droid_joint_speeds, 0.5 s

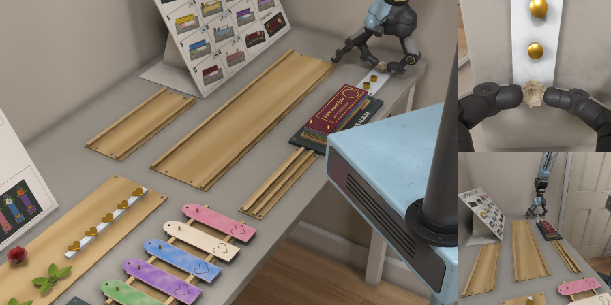R joints 15 43 -8 112 21 25 -72, 635 -216 16, 4 4 -100, 84 53 6, 21, tips 0 -25 157, 30 108 169, 0 19 159, -30 110 169. Torso joints 516. Camera -551 719 853, 73 -33 -60, -41 -91 -1

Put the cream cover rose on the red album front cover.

[-0.01, -0.03, -0.01, 0.00, -0.01, 0.03, 0.01, 0.97, 0.000, 0.002, 0.002, 0.000, -0.003, 0.002, 0.000, 0.000, 0.000, 0.000, -0.010, 0.005, 0.000]
